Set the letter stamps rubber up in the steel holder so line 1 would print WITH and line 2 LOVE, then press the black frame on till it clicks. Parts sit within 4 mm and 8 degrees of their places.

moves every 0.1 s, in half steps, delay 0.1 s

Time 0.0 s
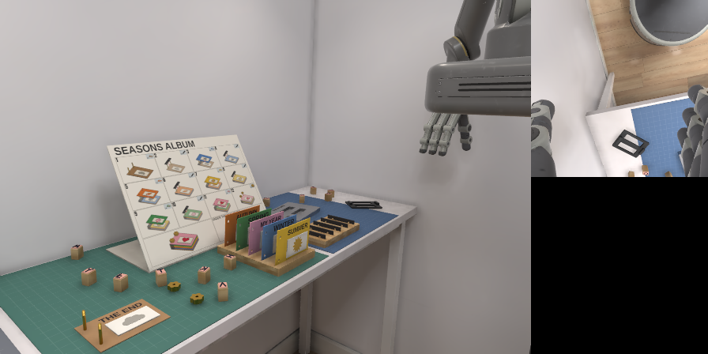C512 R642536531500600500417500444152t500408676i530590678m500590678r470590678e638386473

hold
Ri500503499r500503499
Ri500513494r500513494
Ri500520490r500520490
Ri500527483r500527483
Ri500521485r500521485
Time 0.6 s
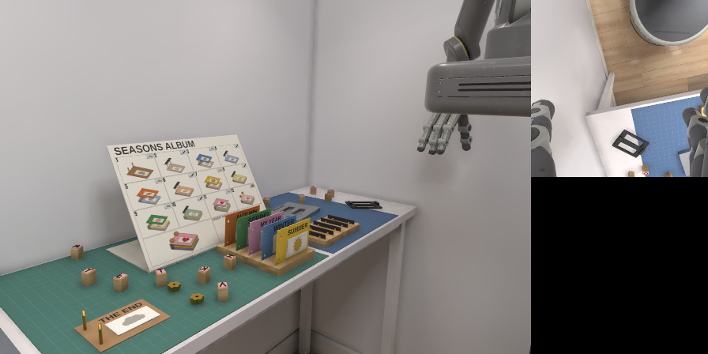C512 R642536531500600500417500444152t500408676i530606671m500590678r470606671e638386473

Ri500513489r500513489
Ri500507494r500507494
hold
hold
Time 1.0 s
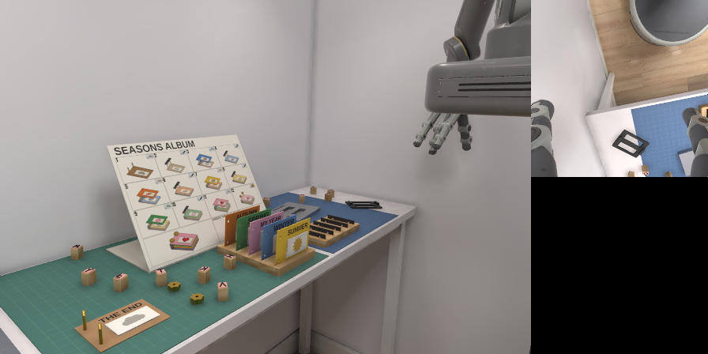C512 R642536531500600500417500444152t500407676i530623658m500590678r470623658e638386473

B504500504
B513500515
B526501530
R494502505 B538501543
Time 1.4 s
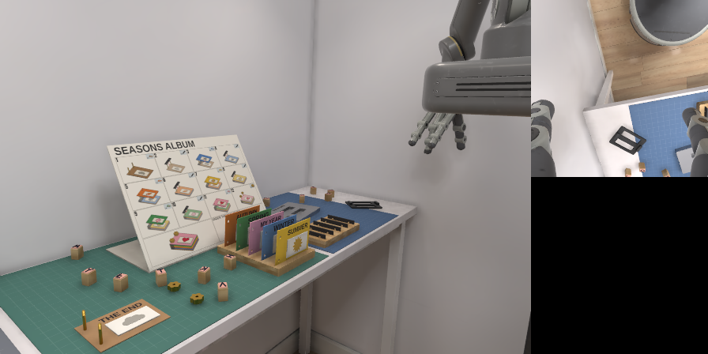C512 R636535534500600500419500441152t500407676i530625657m500590678r470625657e635386475

R493502504 B548502553
R496500501 B556503562
B560504567
B561504568
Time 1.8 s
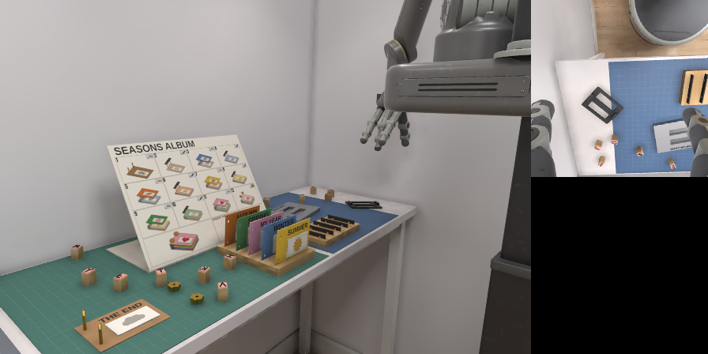C512 R598536552500600500430500428152t500407676i530625657m500590678r470625657e611386492

B559504566
B555503560
B548503552
B538502543
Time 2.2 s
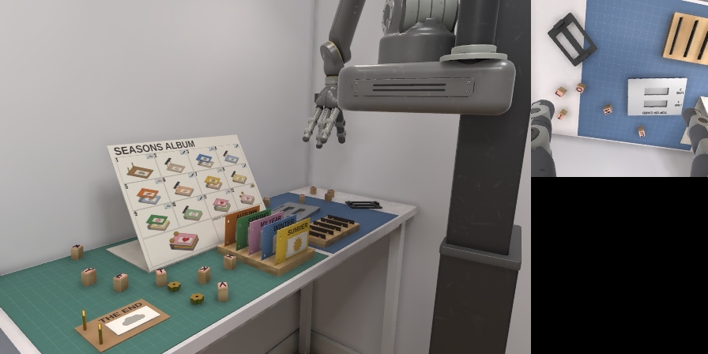C512 R552536564500600500446500416152t500407676i530625657m500590678r470625657e576386508

B527501530
R506498498 B514501515
R507498499
hold
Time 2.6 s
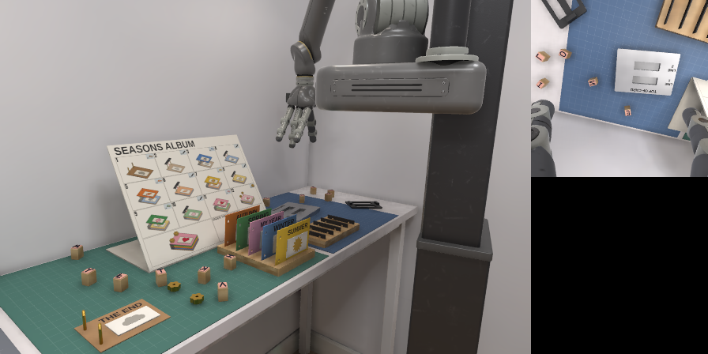C512 R534536566501600500453500412152t500407676i530625657m500590678r470625657e558386513

hold
hold
hold
hold
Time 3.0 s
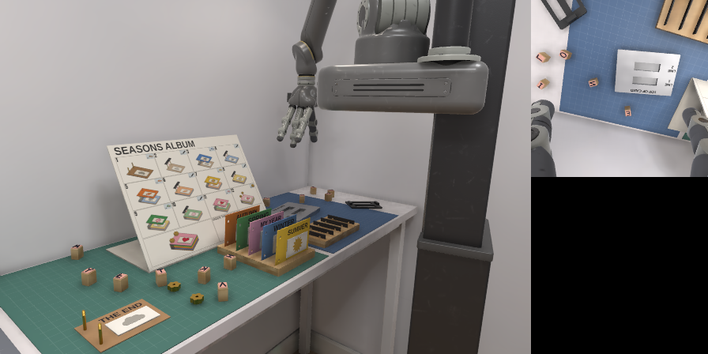C512 R535536565500600500453500412152t500407676i530625657m500590678r470625657e558386512

R503500500
hold
hold
hold
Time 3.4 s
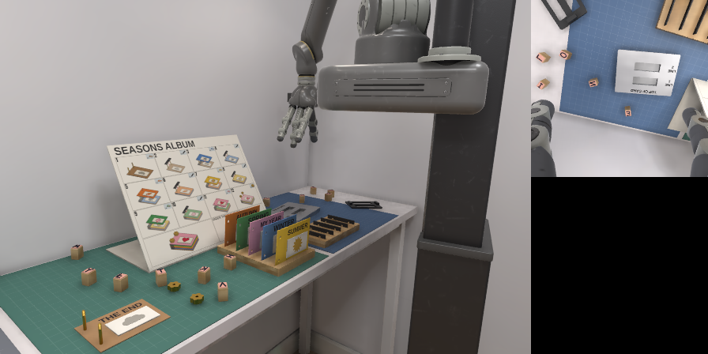C512 R535536565500600500453500412152t500407676i530625657m500590678r470625657e558386513

R495482488500498500500t500508500m500492500 B500500500
R486466470500494500500t500512500m500488500
R469470437499486498500t500511500m500489500
R454482406496480498500t500509499m500490499
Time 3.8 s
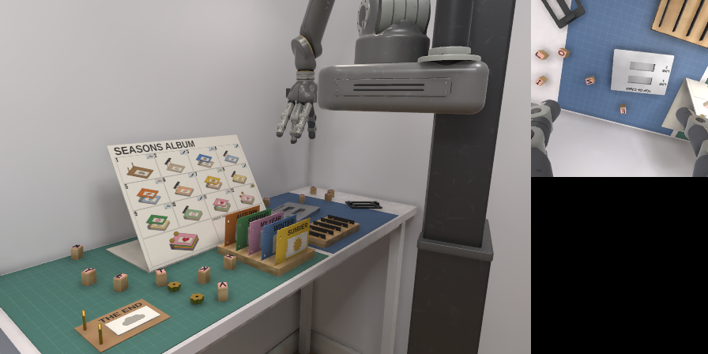C512 R533531561500600500456500410140t500417677i530625657m500580679r470625657e558384509

R446494391496476498500t500507499m500490499
R447504388499476498500t500507499m500489499
R448510387499476498500t500507500m500488500
R448512387496476498500t500507500m500487500
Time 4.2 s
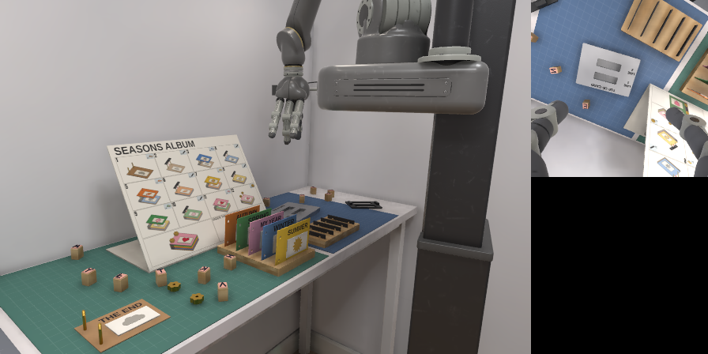C512 R521531536502600499473500404118t500426676i530625657m500567678r470625657e553377498

R447514388496478498500t500508500m500487500
R448518390497478500500t500509500m500487500
R450520389500478500500t500509500m500488500
R451522387500480500500t500509500m500488500
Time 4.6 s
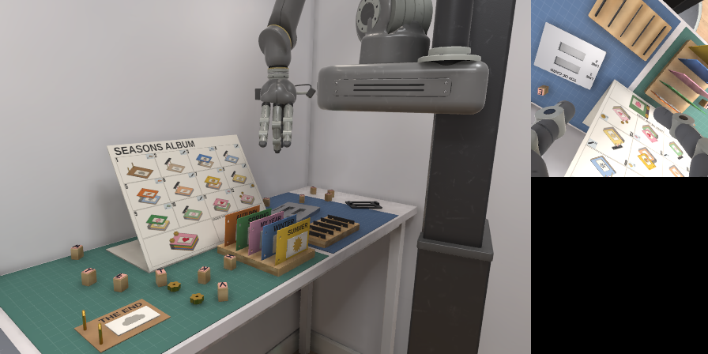C512 R510534511503600498490499400093t500434676i530625657m500551678r470625657e544375491

R454522388500482500500t500509500m500488500
R458522389500482500500t500510500m500488500e451510481
R460524388500482503500t500510500m500488500e450514487
R460528388500482503500t500510500m500488500e440518477
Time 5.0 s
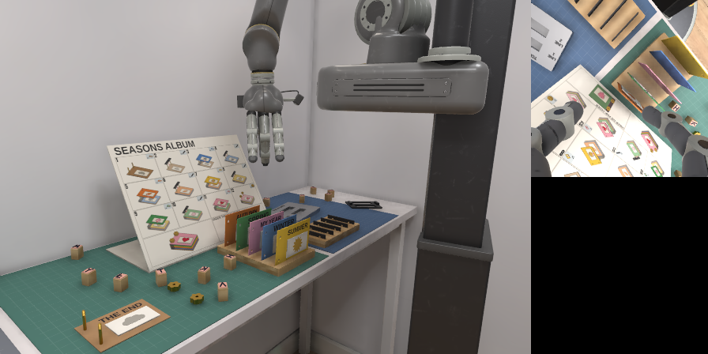C512 R500539486504600500505500400069t500445676i530625657m500537678r470625657e532376484

R464530390503484503500t500511500m500495500e432522465
R468530392503488503500t500512500m500495500e432524458
R472534394501490504500t500512500m500497500e427528456
R474540399498490504500t500512500e426538457
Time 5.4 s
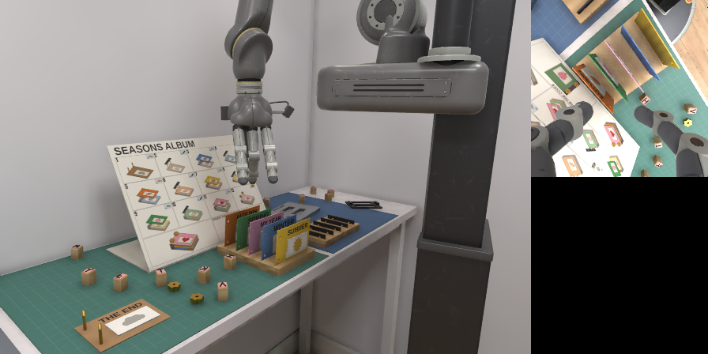C512 R493546462502600503517503401047t500457676i530625657m500528678r470625657e517381475

R474548399497492503500t500512499e423550463
R473556398t500504499i500499501m500493499r500499501e419558455
R477564400497498503500t500517495i500495505m500473490r500495505e420566444
R478570401494498502500t500503500i500500501m500499500r500500501e423572444
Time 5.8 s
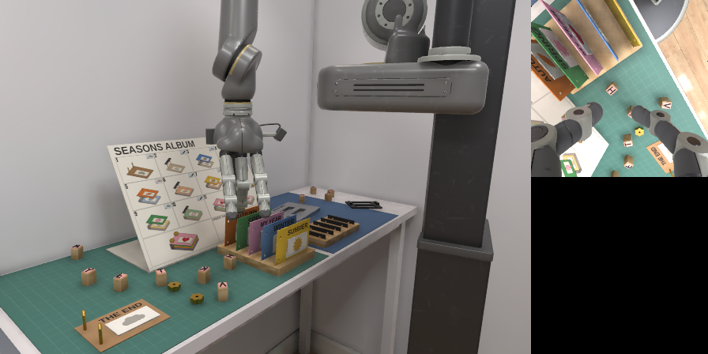C512 R488556442501600503521502402034t500467676i530625657m500525678r470625657e499392465

R480574407493502501500t500514497i500497503m500487495r500497503
R483576413492504499500t500498502i500502498m500515505r500502498
R484566427492502499500
R489548449493502501500
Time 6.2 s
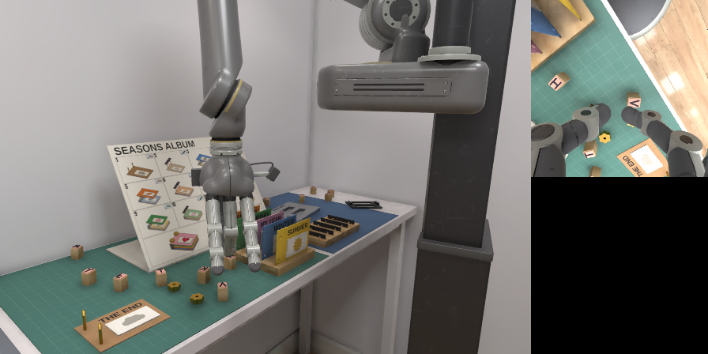C512 R484575418501600498521497402017t500476674i530622659m500517676r470622659e483410454

R493528472i500503497r500503497
R495510491
hold
R500500503
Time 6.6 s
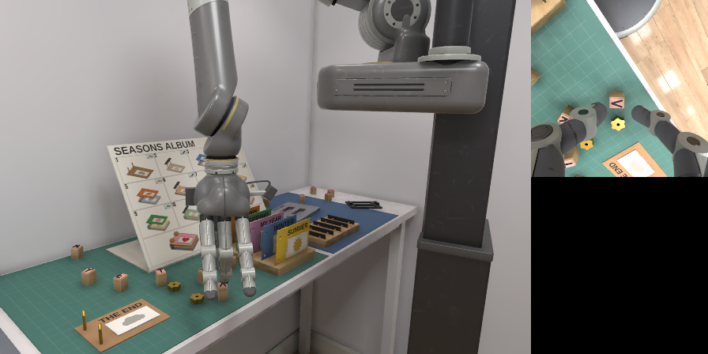C512 R482580412501600496520495402029t500473676i530622659m500525678r470622659e478419451

R501500502i500504496r500504496
hold
R500508500500502500500
R498528501
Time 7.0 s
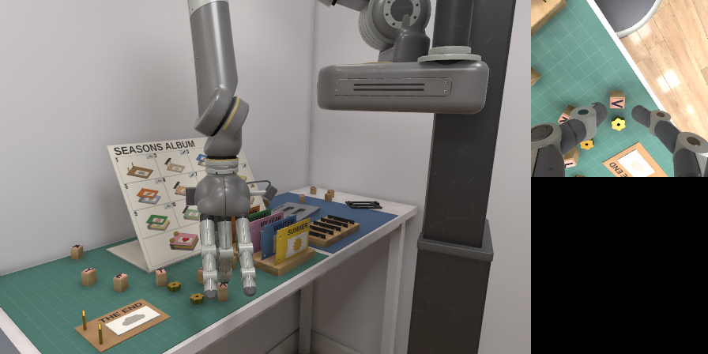C512 R483580412501600495520495402029t500473676i530622659m500525678r470622659e478419452

R497536503
R498530501
R500518500
R500508500
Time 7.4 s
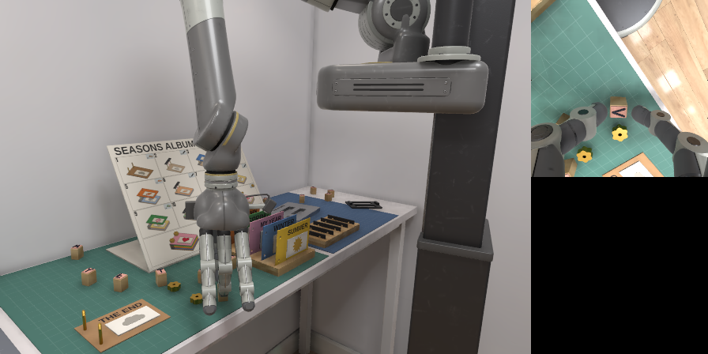C512 R482587412501600495519495402029t500473676i530622659m500525678r470622659e475426452

hold
hold
hold
R500500500t500505500i500503498m500495500r500503498
hold
